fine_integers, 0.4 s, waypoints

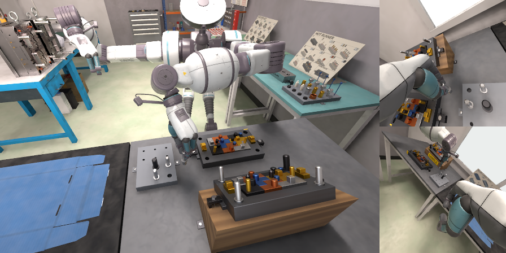R 481 -515 247, 1 0 -100, 82 57 0, 10, tips 24 37 133, 26 80 136, 9 54 93. L 871 -91 122, 4 2 -100, -77 -63 -4, 0, tips 21 -44 153, 24 -73 155, 8 -51 82. Base. Camera 1270 -65 573, -77 -1 -64, 0 100 -1
48102,-51545,24716,14528,27776,25,976,2363,3680,13314,2587,7982,13580,865,5410,9291,87142,-9085,12246,-28035,13308,-376,0,2121,-4441,15335,2400,-7276,15482,784,-5139,8207,0,0,0

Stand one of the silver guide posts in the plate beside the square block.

48109,-51536,24676,14529,27775,-3,973,2372,3718,13313,2585,7888,13569,864,5428,9238,83616,-2237,11214,-26882,15519,-291,0,2328,-5895,14893,2619,-5951,15063,780,-5181,8155,-3,-1,-3
